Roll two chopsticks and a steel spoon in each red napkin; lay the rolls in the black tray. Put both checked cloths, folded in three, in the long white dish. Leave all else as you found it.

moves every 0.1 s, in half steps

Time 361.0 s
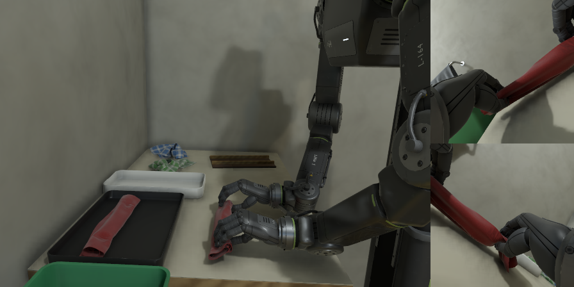C514 R508585433421562503438422507005t514534603i518551605m503552605r490547602l476549592e585534486 L505585394422562508562578498000t512466603i517453604m504453604r489454603l477450593e572523341

R512504499 L512504499e514504504
hold
hold
hold
R502500502
Rt500506498i500495499m500498499r500501500 L502496502t501492497i500503499r501501499
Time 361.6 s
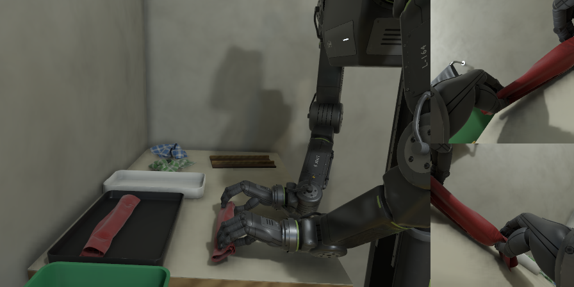C514 R510586433421561503439421507005t514534603i518551605m503552605r490547602l476549592e585534486 L507586393422562508562579499000t512466603i517453604m504453604r489454603l477450593e574523341

R504498500t499499500i500499500m501500500r500504500l500503500 Lt501498499i500499500m500498500r501498499l499500499e510500501
R506496501t499491501i500503500m500503500r500508500l500506500 L504494500498500500500t500508501i500493501m500493501r501493499l500495499
R508494501500500498500t499491502i500503501r500506500l500506500 L508494501t500507501i500495501m500496501r500495499l499497499e520500498
R508492501t499487501i500507500m500506500r500508500l500507500 L508492501498500498500t500513501i500491501m500492501r500491500l500492500e521500496
R506492501500500496500t500494501i500503501m500502501r500503500l501504500 L508492501t500506500i500497500m500498500r500497500l500497500e521498496
